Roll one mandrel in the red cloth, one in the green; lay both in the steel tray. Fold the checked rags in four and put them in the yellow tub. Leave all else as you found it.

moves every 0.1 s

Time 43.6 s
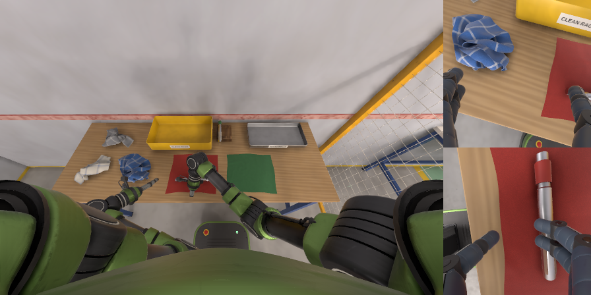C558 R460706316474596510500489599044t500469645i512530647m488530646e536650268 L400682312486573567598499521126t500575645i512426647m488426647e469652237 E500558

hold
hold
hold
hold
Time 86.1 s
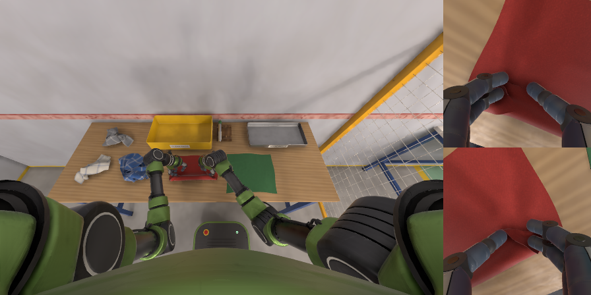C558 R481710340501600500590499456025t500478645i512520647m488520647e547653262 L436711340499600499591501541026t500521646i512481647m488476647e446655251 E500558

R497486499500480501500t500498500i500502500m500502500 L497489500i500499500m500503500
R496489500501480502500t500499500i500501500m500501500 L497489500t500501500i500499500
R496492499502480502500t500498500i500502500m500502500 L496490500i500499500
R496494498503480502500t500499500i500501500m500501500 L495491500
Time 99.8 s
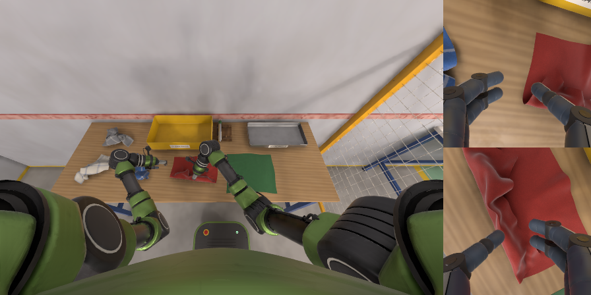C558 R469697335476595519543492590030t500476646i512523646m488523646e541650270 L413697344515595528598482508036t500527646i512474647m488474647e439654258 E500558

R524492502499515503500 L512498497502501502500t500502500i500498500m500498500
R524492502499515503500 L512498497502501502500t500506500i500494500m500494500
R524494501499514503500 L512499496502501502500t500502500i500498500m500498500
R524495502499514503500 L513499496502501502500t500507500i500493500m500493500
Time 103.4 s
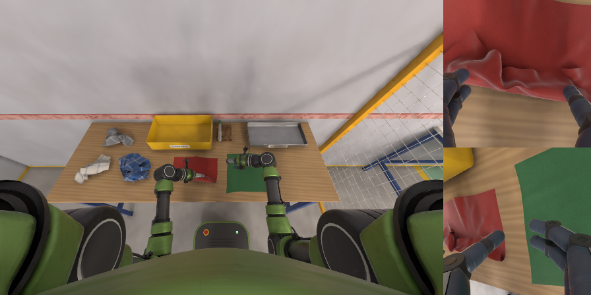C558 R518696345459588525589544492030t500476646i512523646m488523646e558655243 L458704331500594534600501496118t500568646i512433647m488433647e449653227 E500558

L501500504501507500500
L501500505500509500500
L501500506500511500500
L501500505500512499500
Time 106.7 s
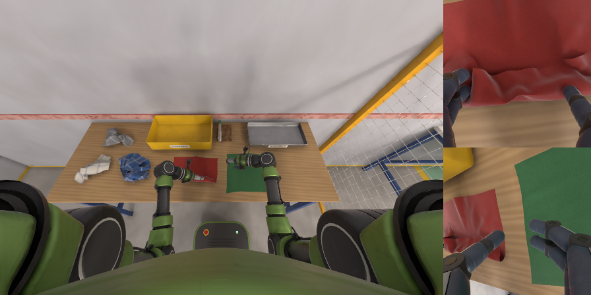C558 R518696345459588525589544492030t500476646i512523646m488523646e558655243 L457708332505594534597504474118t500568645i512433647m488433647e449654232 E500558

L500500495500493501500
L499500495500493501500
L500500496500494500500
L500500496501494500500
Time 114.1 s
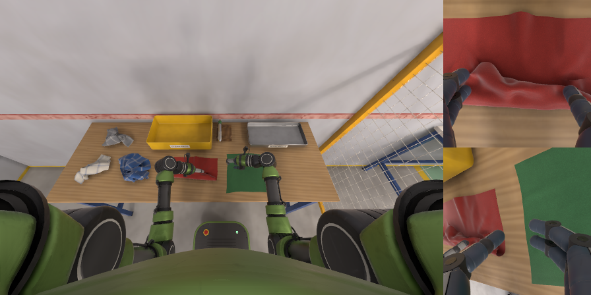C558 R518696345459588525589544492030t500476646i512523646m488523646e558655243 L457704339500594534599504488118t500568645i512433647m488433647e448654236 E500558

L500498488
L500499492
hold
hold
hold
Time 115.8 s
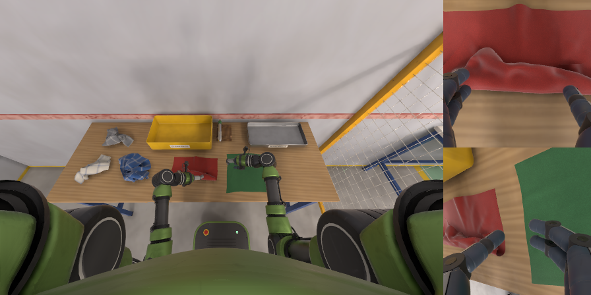C558 R518696345459588525589544492030t500476646i512523646m488523646e558655243 L457704330502587549599505488118t500568645i512433647m488433647e451652222 E500558

L500502485518501499500
L499503489517500499500
L500507494512500500500
L500511497
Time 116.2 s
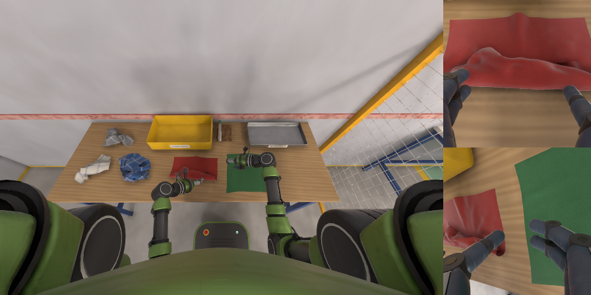C558 R518696345459588525589544492030t500476646i512523646m488523646e558655243 L457706328502577563599507488118t500568645i512433647m488433647e454648211 E500558

L500513500
L500513501
L500510503
L500506505
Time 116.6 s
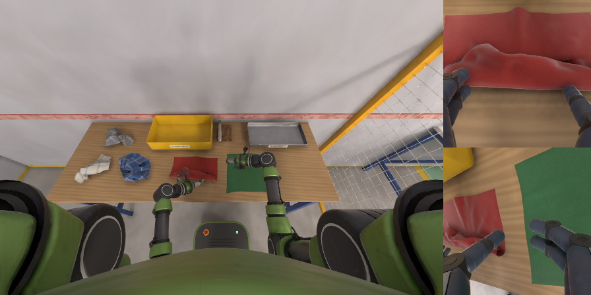C558 R518696345459588525589544492030t500476646i512523646m488523646e558655243 L457710328502577564599507488118t500568645i512433647m488433647e454648211 E500558

L500502507
L500499507
L500498507
L500497507
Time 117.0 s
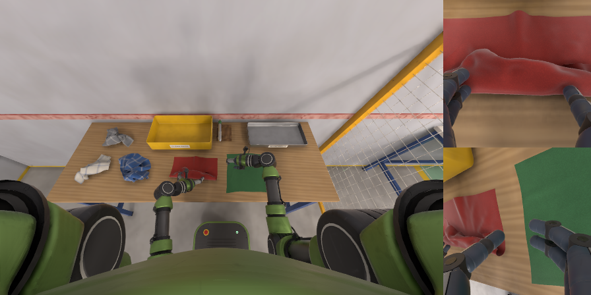C558 R518696345459588525589544492030t500476646i512523646m488523646e558655243 L457710331502577564599507488118t500568645i512433647m488433647e453649214 E500558

L500497507500499500500
L500497508
L500497508
L500497508
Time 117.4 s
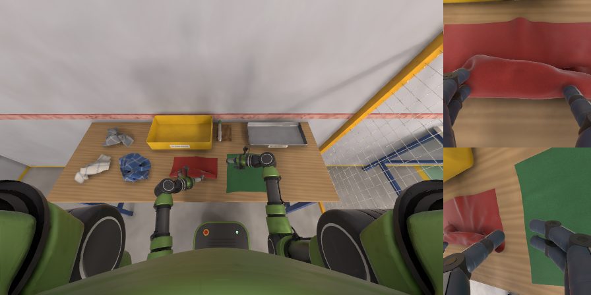C558 R518696345459588525589544492030t500476646i512523646m488523646e558655243 L457709334502577564599507489118t500568645i512433647m488433647e452650216 E500558

L500498508
L500499509501499500500
L500499509
L500499508
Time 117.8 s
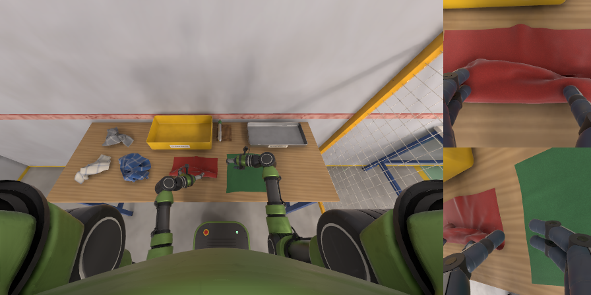C558 R518696345459588525589544492030t500476646i512523646m488523646e558655243 L457708337501576565599507490118t500569645i512433647m488433647e451651218 E500558

L500500508t500499500
L500501508
L500501508500499500500
L500502508
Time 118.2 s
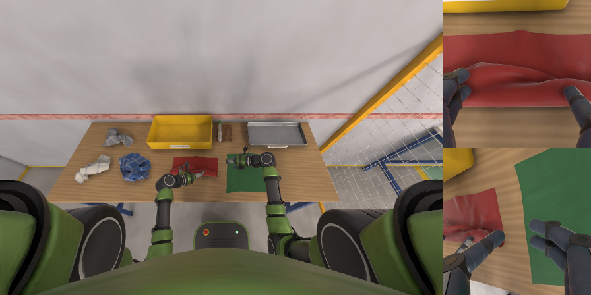C558 R518696345459588525589544492030t500476646i512523646m488523646e558655243 L457708340502576565599506490119t500569645i512433647m488433647e451652221 E500558

hold
L499501503
Lt500498501
hold
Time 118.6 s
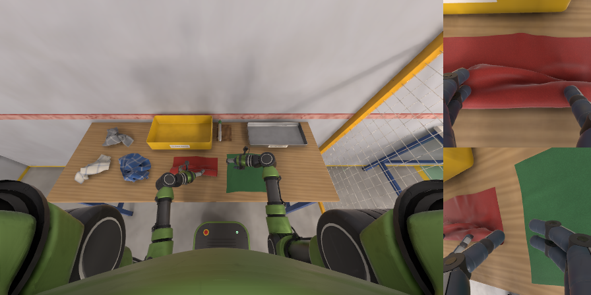C558 R518696345459588525589544492030t500476646i512523646m488523646e558655243 L457708341502576565599506490119t500569645i512433647m488433647e451652223 E500558

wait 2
Lt500497501
hold
L500499499
L500496499
L500494498
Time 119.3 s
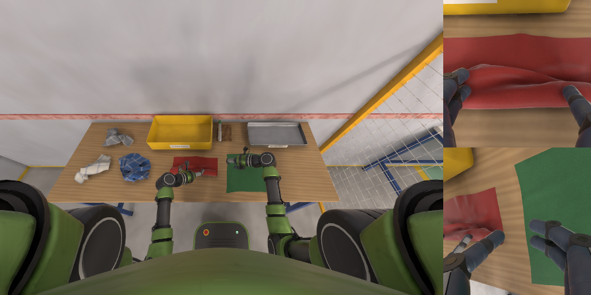C558 R518696345459588525589544492030t500476646i512523646m488523646e558655243 L457708341502576565599506490117t500567646i512433647m488433647e451652222 E500558

L500493496t500498501
L500495490500499501500t500501500
L500497482
L500501481500498500500
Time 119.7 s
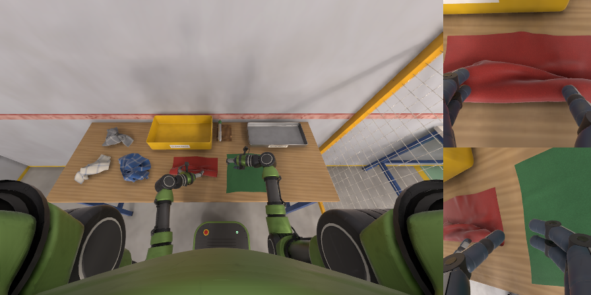C558 R518696345459588525589544492030t500476646i512523646m488523646e558655243 L457706337500576565599507491117t500567646i512433647m488433647e451651219 E500558

L500504485
L500507491
L500508496
L500509500
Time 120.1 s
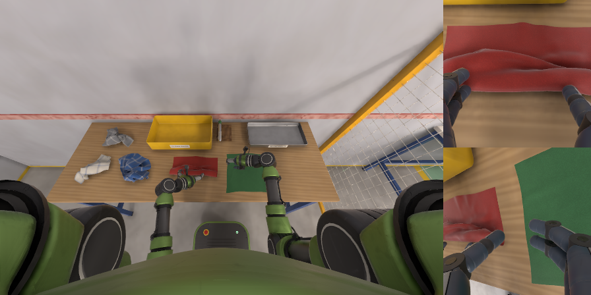C558 R518696345459588525589544492030t500476646i512523646m488523646e558655243 L457709335500576565600507493117t500567646i512433647m488433647e452650216 E500558

L500508504
L500504507
L500500508
L500498507
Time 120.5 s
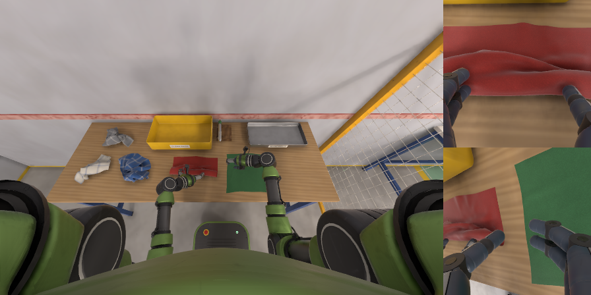C558 R518696345459588525589544492030t500476646i512523646m488523646e558655243 L457710337500576565600507493117t500568646i512433647m488433647e451651218 E500558

L500497507
L500497508
L500497509
L500497508
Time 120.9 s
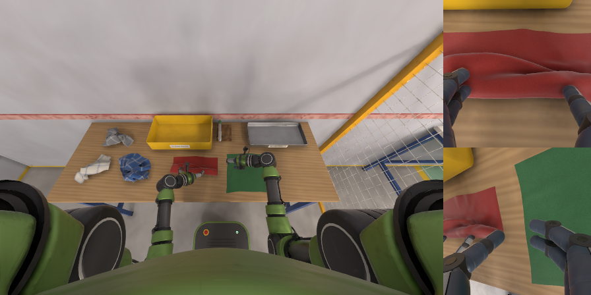C558 R518696345459588525589544492030t500476646i512523646m488523646e558655243 L457709340500576565599507492118t500568646i512433647m488433647e451651221 E500558

L500497508
L500498508
L500498509
L500499509
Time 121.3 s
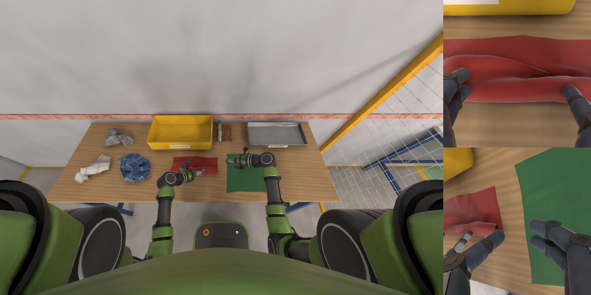C558 R518696345459588525589544492030t500476646i512523646m488523646e558655243 L457708343500576565600507492118t500568646i512433647m488433647e450652223 E500558

L500499508
L500500508
L500500509
L500500509
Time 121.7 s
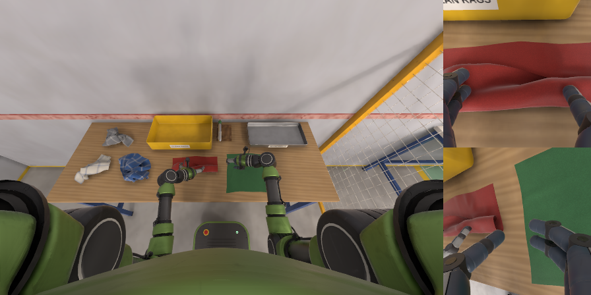C558 R518696345459588525589544492030t500476646i512523646m488523646e558655243 L457708347500576565600506492118t500568646i512433647m488433647e450653227 E500558

L500500509t500500499
L500500506
L500500504
hold
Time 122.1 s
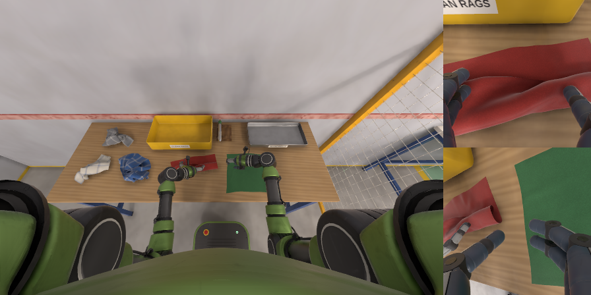C558 R518696345459588525589544492030t500476646i512523646m488523646e558655243 L457708349500576564600506492118t500568645i512433647m488433647e449653229 E500558

hold
Lt500500501
hold
hold
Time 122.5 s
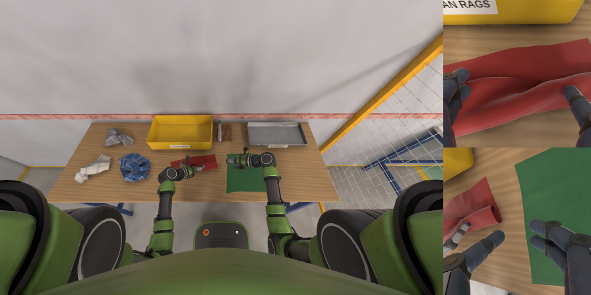C558 R518696345459588525589544492030t500476646i512523646m488523646e558655243 L457708349500576565600506492119t500569645i512433647m488433647e449653229 E500558

hold
hold
Lt500499500
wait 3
L500496499
L500493498t500499501
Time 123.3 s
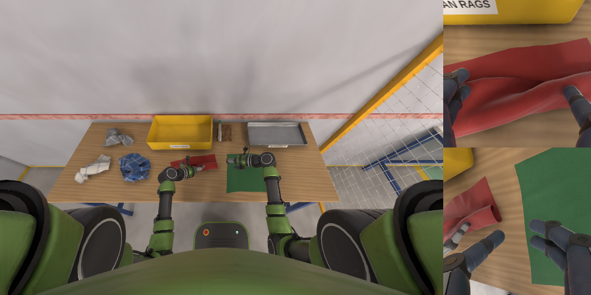C558 R518696345459588525589544492030t500476646i512523646m488523646e558655243 L457708349500576564600506492118t500568645i512433647m488433647e449653229 E500558

L500492496500498500500
L500493493500494500500
L500496487500489500500t500500499
L500498480500485500500
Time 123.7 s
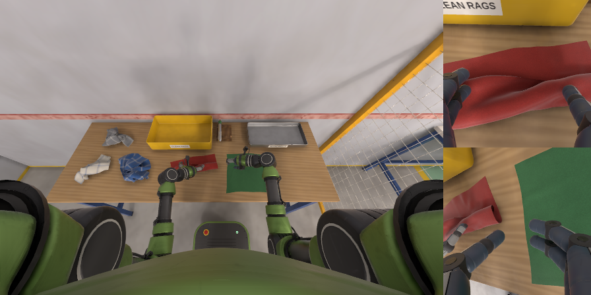C558 R518696345459588525589544492030t500476646i512523646m488523646e558655243 L456706347496577564600506499117t500568646i512433647m488433647e449653226 E500558

L499500475499483500500
L499500476500482500500
L499502482500486500500
L500505489501490500500
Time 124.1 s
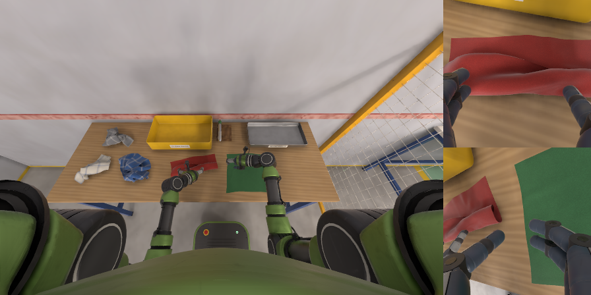C558 R518696345459588525589544492030t500476646i512523646m488523646e558655243 L456706339483577561598507518118t500568645i512433647m488433647e447650217 E500558

L500508495
L500510498
L500509502
L500506505
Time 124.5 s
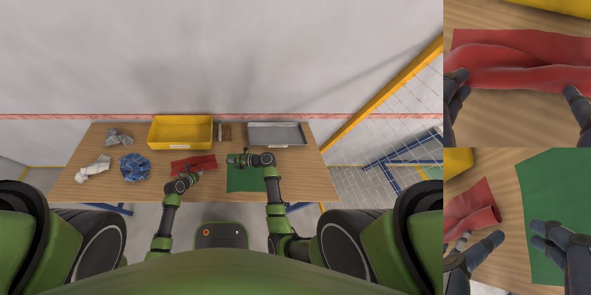C558 R518696345459588525589544492030t500476646i512523646m488523646e558655243 L456710338481577561597506523118t500568645i512433647m488433647e446650215 E500558

L500502507
L500499507500501500500
L500498507
L500497506
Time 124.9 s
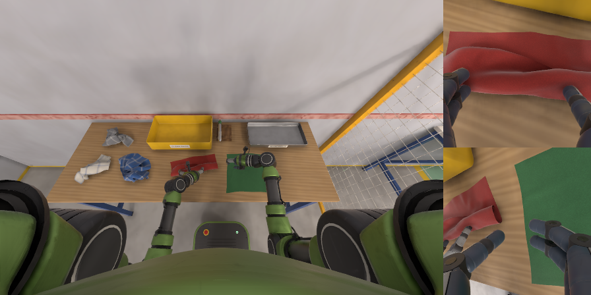C558 R518696345459588525589544492030t500476646i512523646m488523646e558655243 L456710341481577561597506522118t500568645i512433647m488433647e446651218 E500558

L500497506500501500500t500500501
L499497507500502500500
L499497507
L500497507
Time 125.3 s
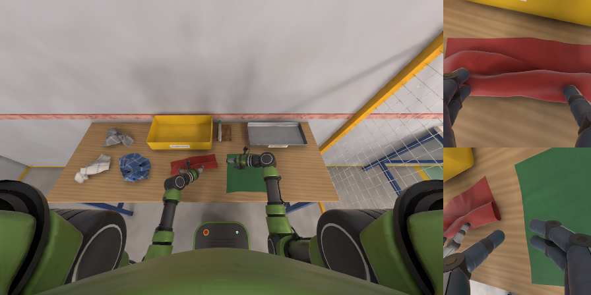C558 R518696345459588525589544492030t500476646i512523646m488523646e558655243 L456709344482577561598507520118t500568646i512433647m488433647e447651221 E500558

L500498507500501500500
L500498507
L500499508500502500500
L500499508
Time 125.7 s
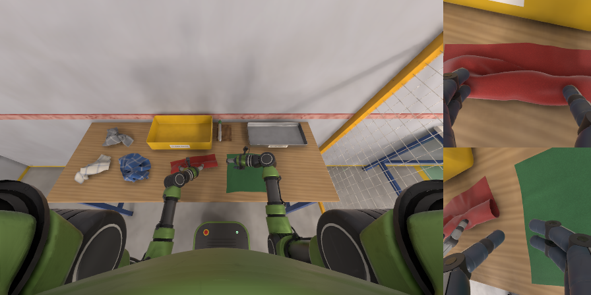C558 R518696345459588525589544492030t500476646i512523646m488523646e558655243 L456709346483577561598507519118t500568646i512433647m488433647e447652223 E500558

L500499507
L499499507500501500500
L499500508t500500499m500501500
L499500508500502501500
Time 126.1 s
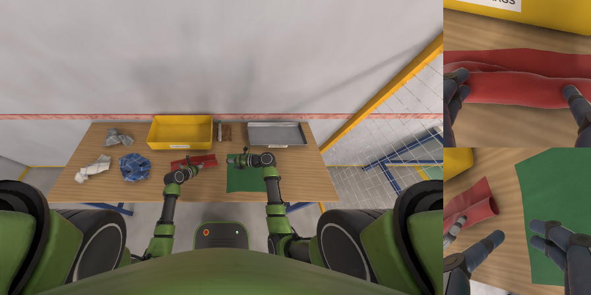C558 R518696345459588525589544492030t500476646i512523646m488523646e558655243 L455708349484577562598506518118t500568646i512433647m488433647e447653226 E500558

hold
hold
L500500500500500500500t500501500
hold
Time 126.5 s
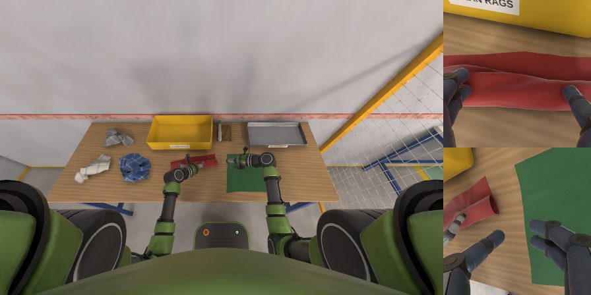C558 R518696345459588525589544492030t500476646i512523646m488523646e558655243 L455708351485577562598507516118t500568645i512433647m488434647e447653227 E500558

hold
hold
Lt500500501
hold
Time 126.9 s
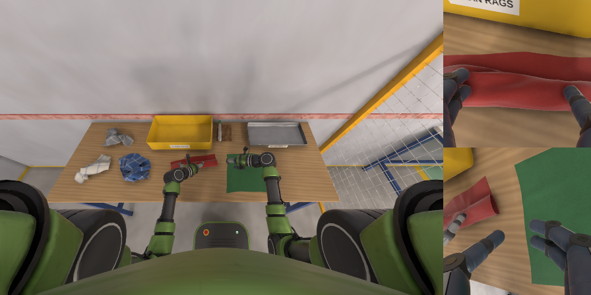C558 R518696345459588525589544492030t500476646i512523646m488523646e558655243 L455708351485577562598506516118t500569645i512433647m488434647e447653228 E500558

Lt500499501
hold
hold
Lt500499500
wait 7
Lt500499500
L500500499
L500497499
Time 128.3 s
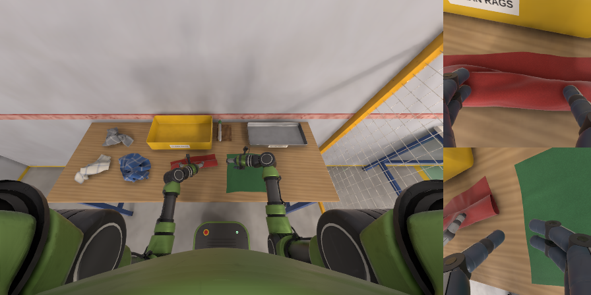C558 R518696345459588525589544492030t500476646i512523646m488523646e558655243 L455708351485577562598506516118t500568645i512433647m488434647e447653228 E500558

L500493498
L500492496
L499493493
L498496486
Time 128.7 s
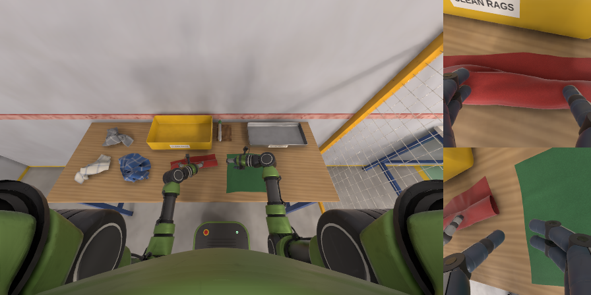C558 R518696345459588525589544492030t500476646i512523646m488523646e558655243 L455706349485577562598507516117t500568645i512433647m488434647e447653226 E500558

L496499481
L497503482
L498507488t500501500
L499509494
